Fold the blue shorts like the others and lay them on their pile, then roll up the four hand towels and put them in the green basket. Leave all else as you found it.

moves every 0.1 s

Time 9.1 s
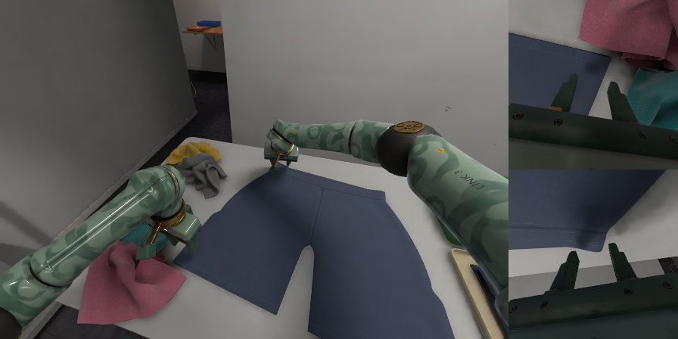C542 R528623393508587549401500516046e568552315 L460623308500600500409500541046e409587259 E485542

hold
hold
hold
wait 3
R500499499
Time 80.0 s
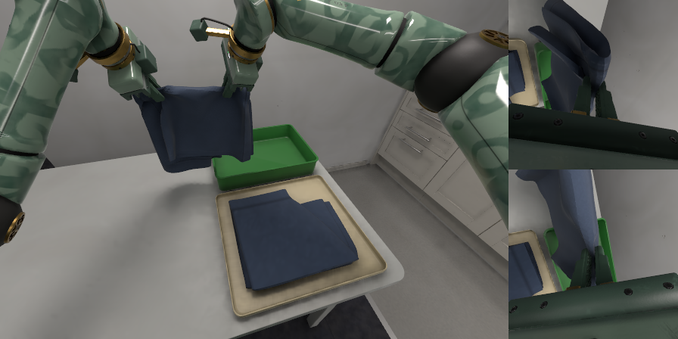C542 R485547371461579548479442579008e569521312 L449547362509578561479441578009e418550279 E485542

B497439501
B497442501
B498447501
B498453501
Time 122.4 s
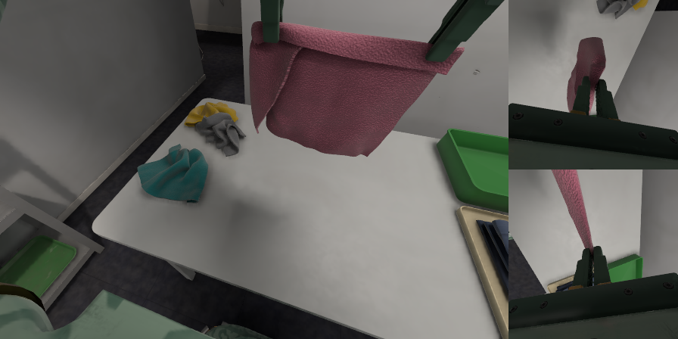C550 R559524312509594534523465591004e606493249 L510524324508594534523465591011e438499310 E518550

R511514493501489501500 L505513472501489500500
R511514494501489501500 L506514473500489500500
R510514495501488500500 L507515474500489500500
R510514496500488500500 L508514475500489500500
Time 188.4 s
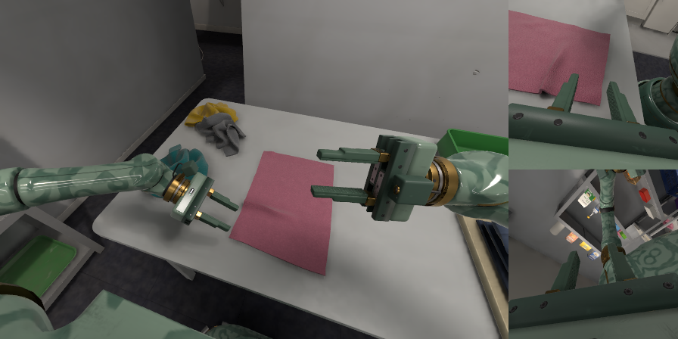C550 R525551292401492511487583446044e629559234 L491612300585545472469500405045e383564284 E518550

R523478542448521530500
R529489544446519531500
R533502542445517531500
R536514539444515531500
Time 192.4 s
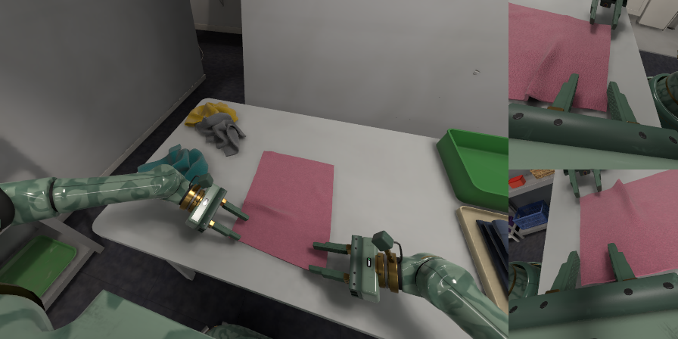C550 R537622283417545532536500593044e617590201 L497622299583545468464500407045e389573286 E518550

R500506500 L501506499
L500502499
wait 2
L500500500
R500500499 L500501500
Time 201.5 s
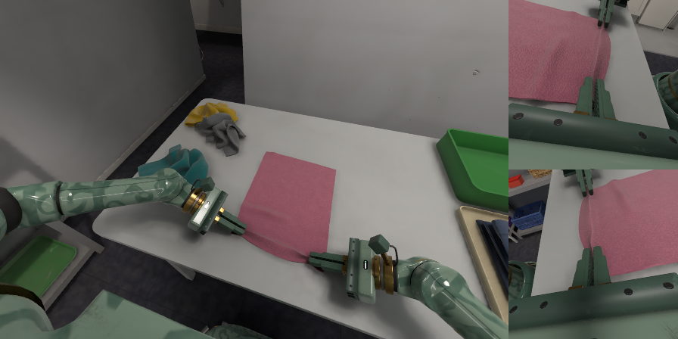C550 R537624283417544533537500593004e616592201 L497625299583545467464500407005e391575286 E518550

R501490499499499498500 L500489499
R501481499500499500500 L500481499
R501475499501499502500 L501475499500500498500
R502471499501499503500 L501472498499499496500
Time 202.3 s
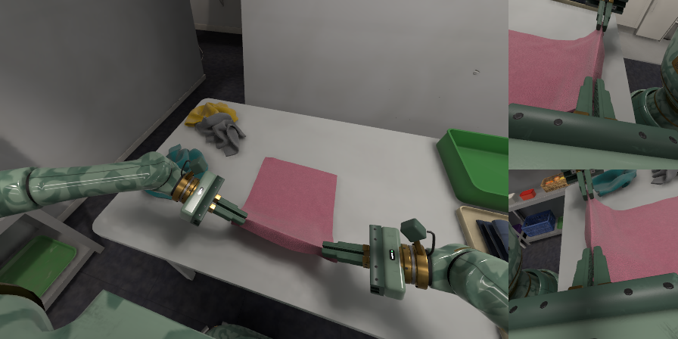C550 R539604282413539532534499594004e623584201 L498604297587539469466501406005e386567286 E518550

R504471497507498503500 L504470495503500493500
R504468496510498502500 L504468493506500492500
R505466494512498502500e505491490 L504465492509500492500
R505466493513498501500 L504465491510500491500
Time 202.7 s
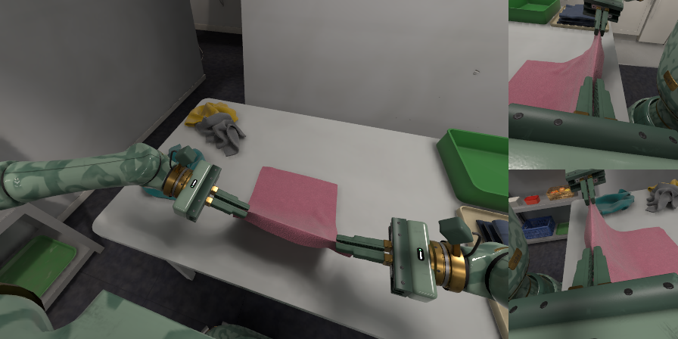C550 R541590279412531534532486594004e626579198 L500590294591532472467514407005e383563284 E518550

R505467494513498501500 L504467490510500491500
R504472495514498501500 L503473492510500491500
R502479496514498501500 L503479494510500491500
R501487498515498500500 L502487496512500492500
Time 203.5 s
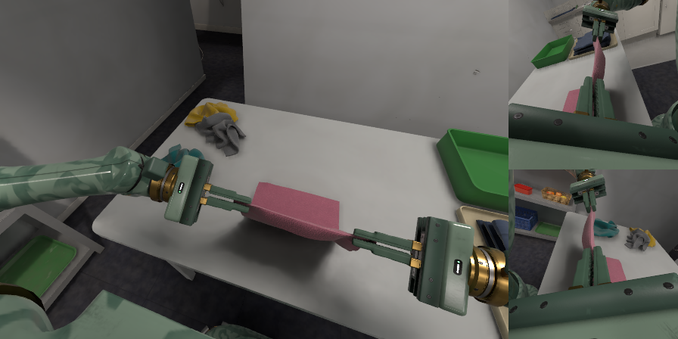C550 R543578277411520541525446580004e625578191 L501578291596520482474554420005e379561279 E518550

R500499500516500495500 L500499500516501495500
R500499500516500495500 L500499500516500494500
R500498500516500495500 L500498499516500494500
R499499499516500495500 L500499499516500495500
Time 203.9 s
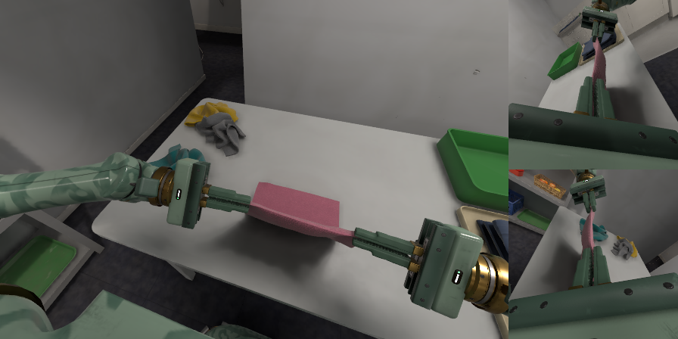C550 R543577277412516546520427565004e621582188 L501578291598516486479574436005e379563277 E518550

R500499500516500495500 L500499500516500495500
R500498500516500495500 L500498500516500495500
R500498500516500495500e486514493 L500498500516501495500
R499498500516500495500 L500499499516501495500
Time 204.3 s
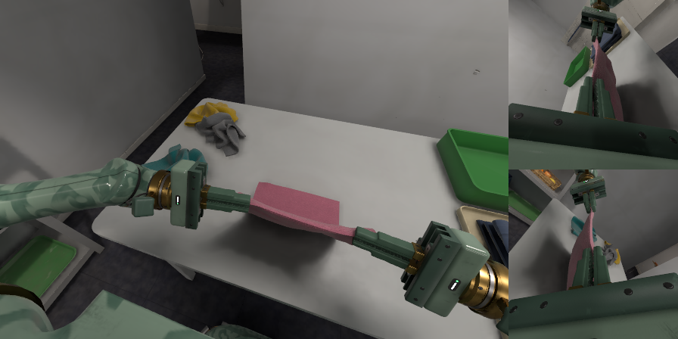C550 R543577277413511549514412546004e616587185 L501577291599511488485588455005e378566274 E518550

R499499500516500495500 L500499499515500495500
R500499499516500495500 L500498500515500494500
R500499499516499495500 L500499500516500495500
R500498500516499495500 L500499499516500495500
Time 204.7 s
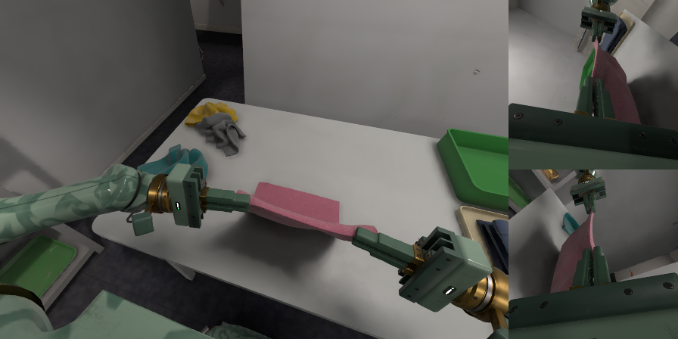C550 R543576277414506550507403524004e611593182 L501577291599506491492597477005e379572269 E518550

R499498500516500495500 L500499499516500495500
R500499500516500495500e482513496 L500499500516501495500
R500499500516500494500 L500498500515501495500
R500499500516500495500 L500499500515500495500
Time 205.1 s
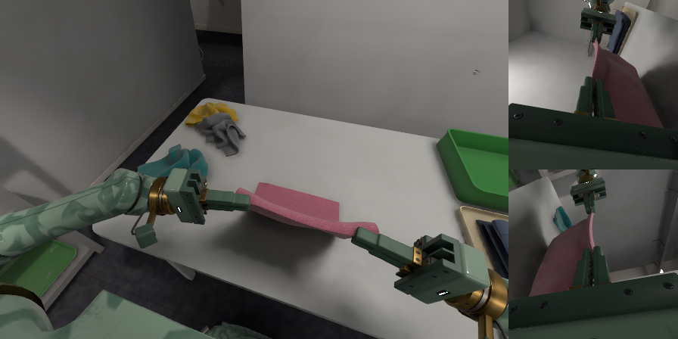C550 R543576277414501551499400500004e604598181 L501577291600500491500600500005e381579264 E518550

R499498499516500495500 L500499499515500495500e506514490
R499498499513500496500 L500499499512500496500
R500499500509500497500 L500499500509500497500
R500500500
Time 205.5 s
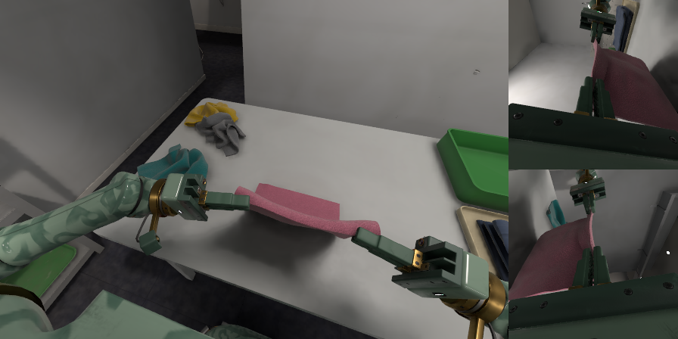C550 R543575277414497551494402484004e599601181 L501576291599496490505599516005e383584260 E518550

hold
hold
hold
hold
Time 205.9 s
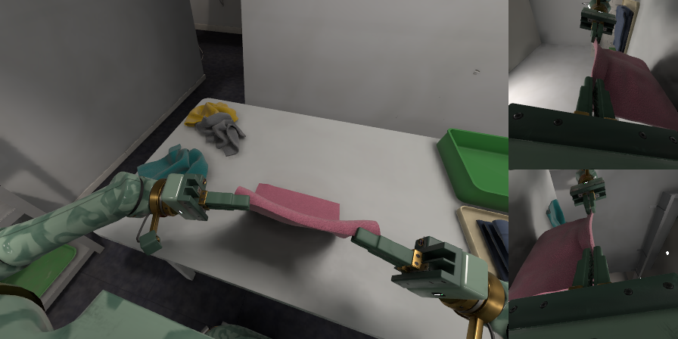C550 R543576277414497551494401484004e599601181 L501576291599496490505599516005e384584260 E518550

hold
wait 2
R500499500504500499500 L500499500504500499500
R500499500508499497500 L500499500508500497500
R500499500512499496500 L500499500512501496500
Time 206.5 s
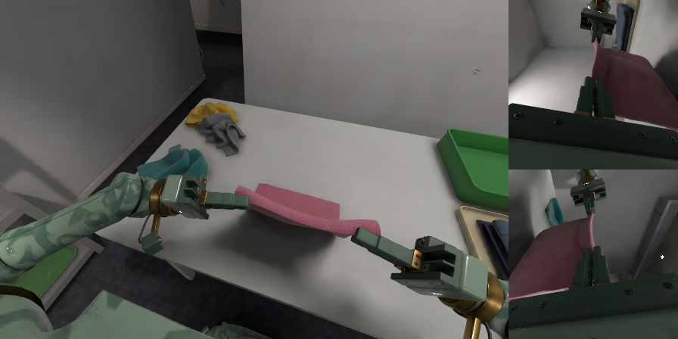C550 R543575277413496550491403476004e598602181 L501576291599494490508597524005e385586259 E518550

R500498500515500495500 L500499500515501495500
R500498500516500495500e483509502 L500499500516500495500
R499498500517500495500 L500499500516500495500
R499499500517500495500 L500499500516500495500
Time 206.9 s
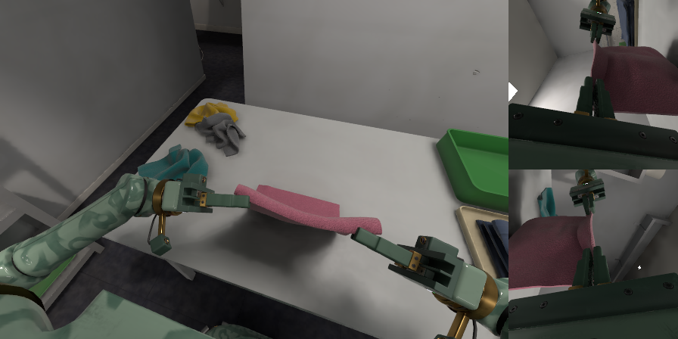C550 R543575278413490548484413454004e591606182 L501576291599490488515587546005e389592255 E518550

R500499501516500494500 L501499500516500495500
R500499501516499494500 L501499500516501495500
R500499500517499495500 L500499500517501495500
R500499500517500495500 L500499500517500495500
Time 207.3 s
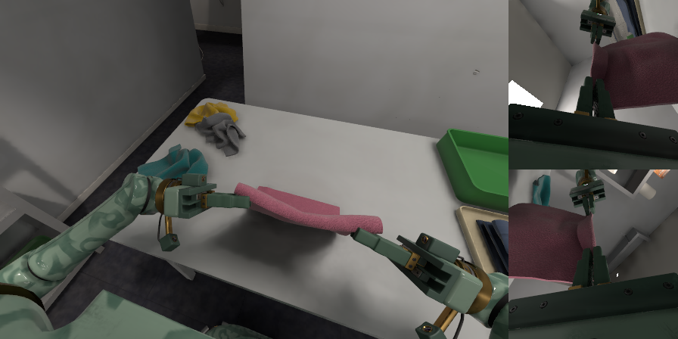C550 R543575278412486545478428434004e587608185 L501576291598485484522572566005e394597253 E518550

R500498500516500495500 L500499500516500495500
R500499500516500494500e490506508 L500499500516500495500
R500499500517500494500 L500500500516500495500
R499499500517499495500 L500500500516501495500
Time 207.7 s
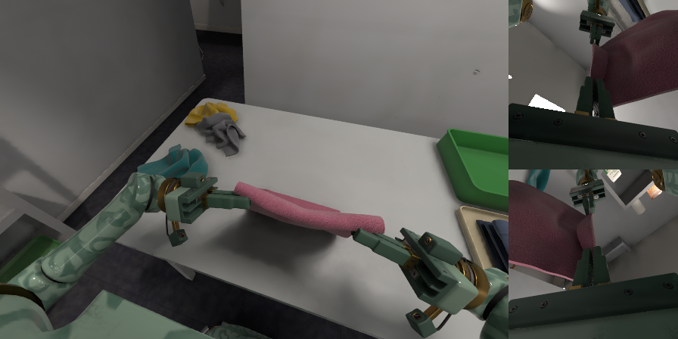C550 R543575278410483541473448419004e583610187 L501576291596482480526552581005e399601251 E518550

R499499500516499495500 L500499500516501495500
R500499500516500495500 L500499500517500495500
R500499499516500495500 L500499500517500495500
R500499499516500494500 L500499499516500495500
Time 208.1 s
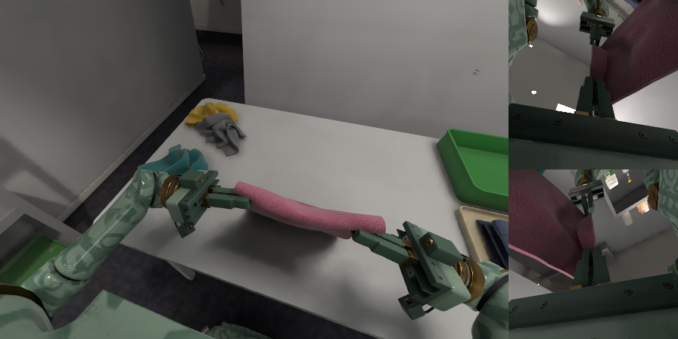C550 R543574278409480536471471409003e581612191 L501575291595480475530529591005e404604251 E518550

R500499500517500494500e492504510 L500499499516500495500
R500499500517500495500 L500500500516500495500
R500500500516500495500 L500500500516500495500
R500500500516500495500 L500499500516501495500
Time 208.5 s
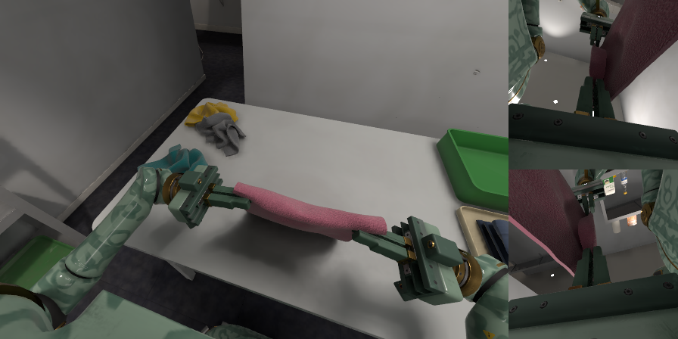C550 R543574278407479531469496405003e578613195 L501575291593480470531504595005e408606252 E518550

R500499500517500494500 L500499500517501495500
R500499500517500494500 L500499500517500495500
R500499500516500495500 L500499500516500495500
R500499499516500495500 L500499500516500494500
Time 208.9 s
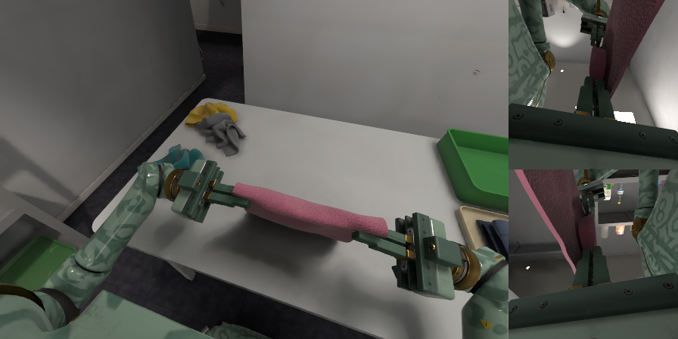C550 R543574278406480526470522407003e577614198 L502575292592480465531478593005e412608254 E518550

R500500500517500494500e495502510 L500500500516500494500
R500500500517500495500 L501500500516500495500
R499500500516500495500 L501500500516500495500
R499500500516500494500 L500500500517500495500
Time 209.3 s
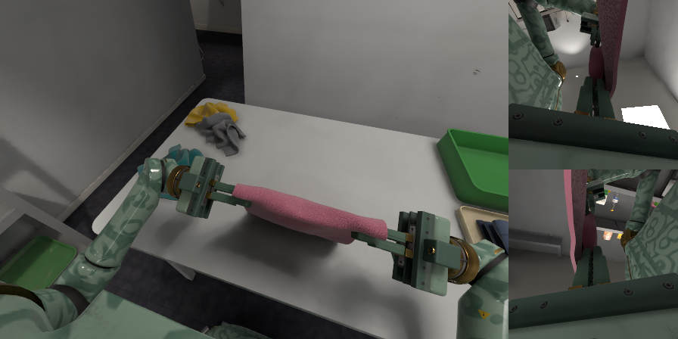C550 R543574278404482522472546416003e575614202 L502575292590482461528454584005e415609255 E518550

R500500500516500494500 L500500500517500495500
R500499500516500495500 L500499500516500495500
R500499500516500495500 L500499500515500495500
R500500500513499496500e497500508 L500500499513500496500
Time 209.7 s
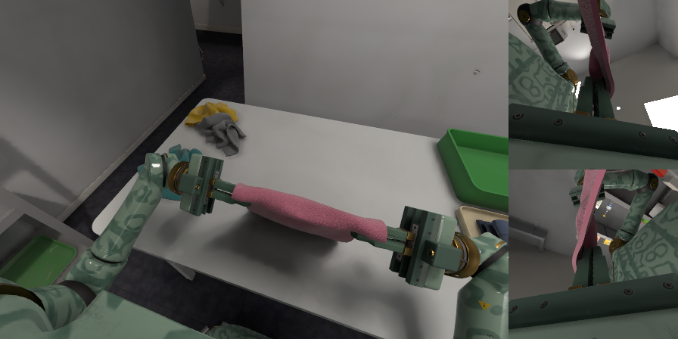C550 R543574278403485518477566429003e575614206 L502575292589485457523434571004e418610257 E518550

R500500499509499497500 L500500499509500498500
R500499499505500498500 L500500500504500499500
hold
R500500500
hold
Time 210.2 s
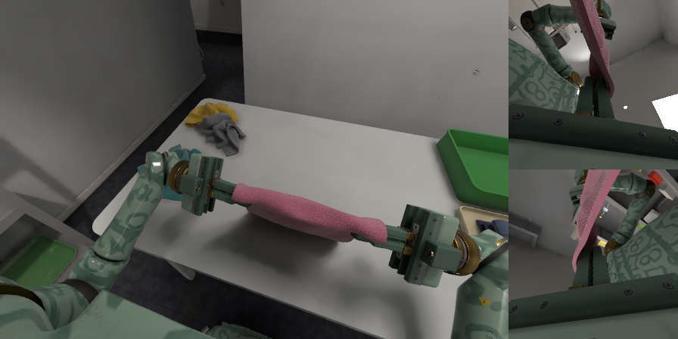C550 R543575278402486516478571433003e575615207 L502576292589486456522429567004e419610258 E518550

hold
hold
L499499499501500500500
R500499500501500500500
R500499500504500499500 L500499500504500499500
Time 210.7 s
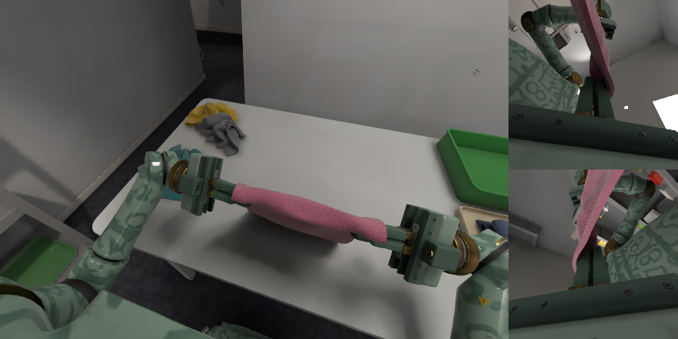C550 R543575278402486516479572434003e575615208 L502575292589486456522429567004e419610258 E518550

R500498499508500498500 L500498500508500497500
R500497499512500496500 L500497500512500496500
R500497500515500495500 L500497499515500495500e509502504
R500496500516500495500 L500497499516500495500
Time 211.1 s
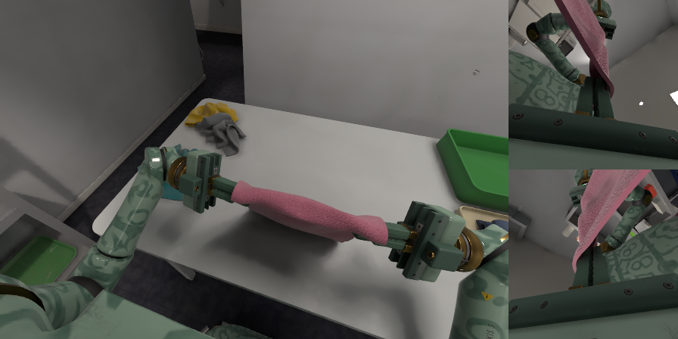C550 R543574278402489514483584448003e575614210 L502574292588489454517416552004e422611259 E518550

R500496500516501495500 L500496500516500495500
R500496499517501495500 L499496500517500495500
R500497499517500495500e496500510 L499497499517500495500
R500497500516500494500 L500497499516500495500
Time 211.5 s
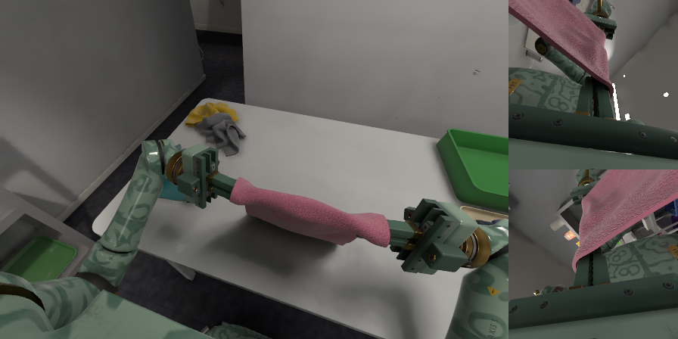C550 R543572278401493512490595470003e574614213 L502573292587494452510405530004e424611261 E518550

R499497500516500494500 L500496500516500495500
R500496499517500495500 L500496500516500495500
R500496499516500495500 L500496500516500495500
R500496500516500495500 L500496499517500495500e510501503
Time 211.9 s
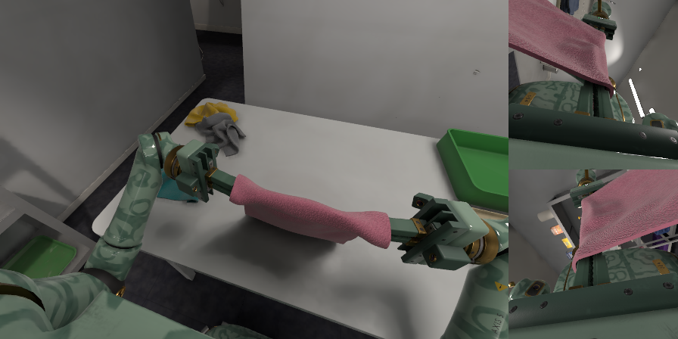C550 R543571278401498512498600493003e573614217 L502572292587499451502400506004e427611264 E518550

R500496500516500495500 L500497499517500495500
R500497499517501495500 L500497500516499495500
R500497499517501495500e502500503 L500496500516499494500
R500496500516501495500 L500496499516499494500
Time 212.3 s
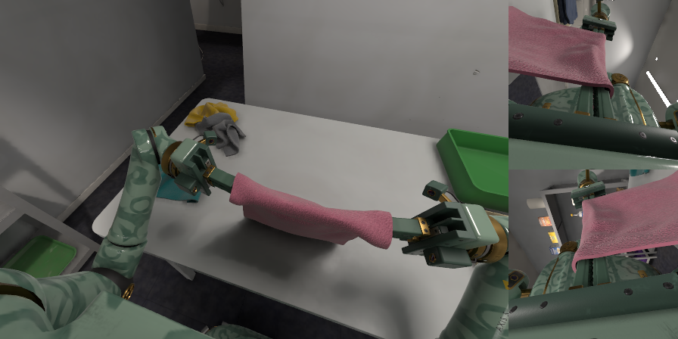C550 R543570278401503513505598518003e573613219 L502570292588503452494402481004e431612264 E518550

R500496500516501495500 L500496499516499494500
R499496499517502496500e499499502 L499496500516499494500
R499495499517502496500e501500499 L499496499516499495500
R500496499517501496500e500500501 L500496498516499495500
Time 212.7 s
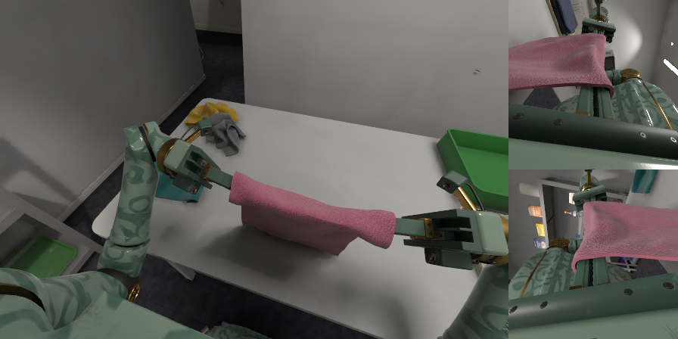C550 R543568278402506516512590541003e573613220 L501569291589507455487410459004e433612265 E518550

R500496498516501495500e501500501 L500496499516499494500
R499496498516502495500e501500499 L500495499516499494500
R500495498517502496500 L500495498516499494500
R500495498517501496500 L499495498516499494500
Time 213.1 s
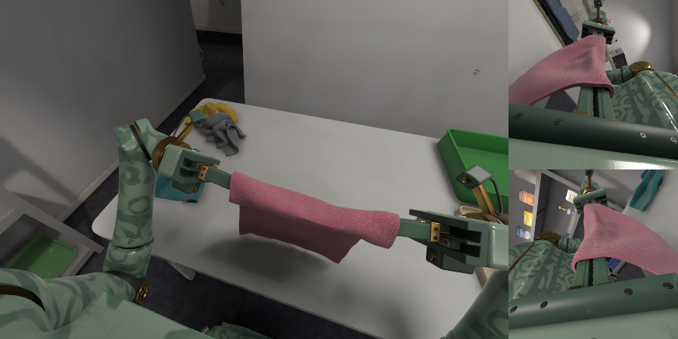C550 R543566278402508520519577561003e573613220 L501567291591509459480424438004e437613264 E518550

R499496498516501496500e498500501 L499496498515499494500
R499497499512501496500e501500499 L500497498512499496500
R500498499508501497500 L500497498508499497500
R500498499504500499500
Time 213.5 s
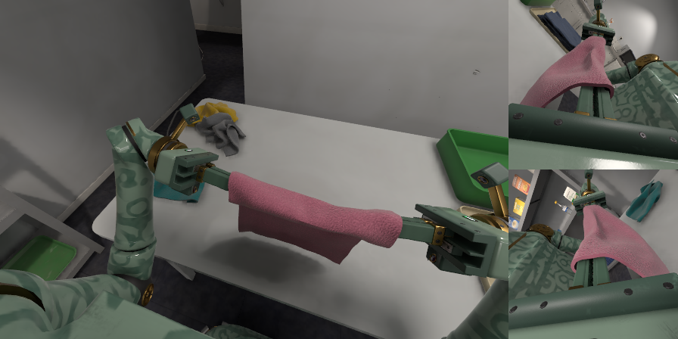C550 R543565277403510523524565572003e573613221 L501566291592510462476436427004e440613263 E518550

R500499499502500500500
L500500500
hold
hold
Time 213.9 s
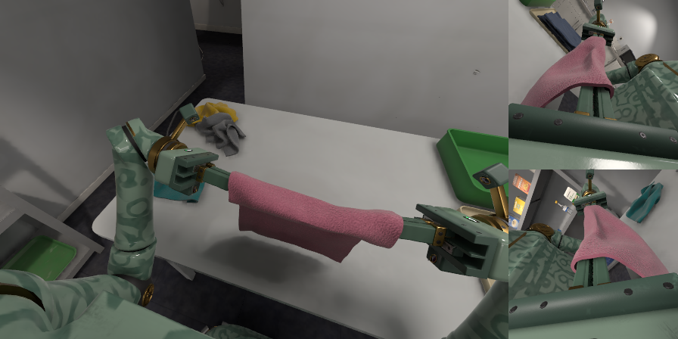C550 R543565277403509523524564573003e572613221 L501566291592510462476436427004e440613263 E518550

hold
hold
hold
hold
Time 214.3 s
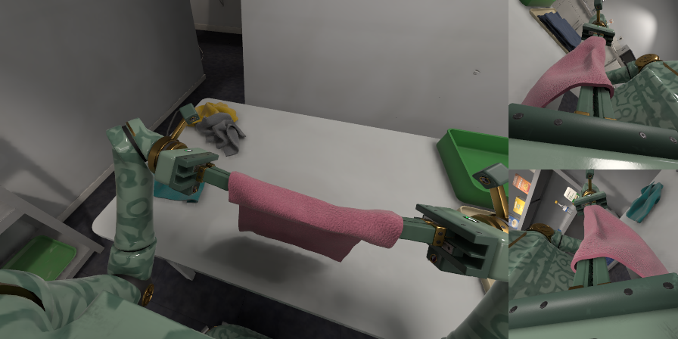C550 R543565277403509523523564573003e572613221 L501566291592510462476436427004e440613263 E518550

hold
hold
R500504502 L501504502
R501509505501501501500 L502510505500499499500
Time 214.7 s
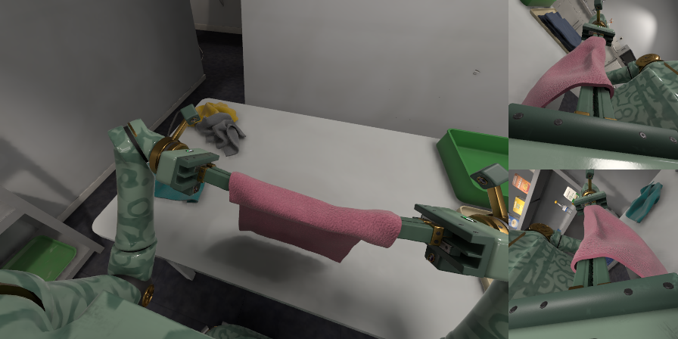C550 R543566278403509523523564573003e572613220 L502567291592509462476436427004e440613263 E518550

R503514509 L503515509500498498500e511503490
R504517512501502501500 L503518512500498498500e513503490
R504519515 L504518515500498499500
R504518517500503499500 L505517517500498500500
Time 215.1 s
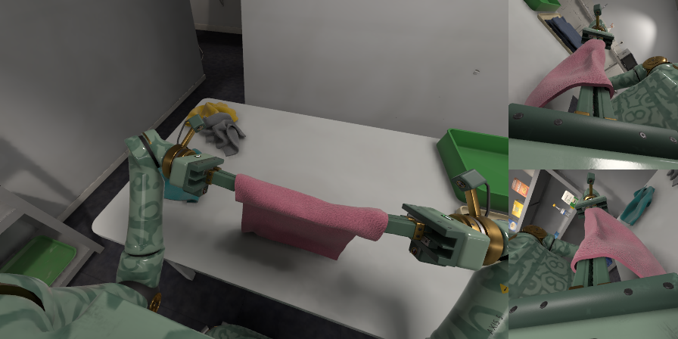C550 R545574284404507525524564573003e568614220 L503575297593507465477436427004e445614259 E518550

R505516518 L506516518501498501500
R507516519500502498500 L506516519501498502500
R507516520500503498500 L506516520501498502500
R506515519500503498500 L506515520501498502500
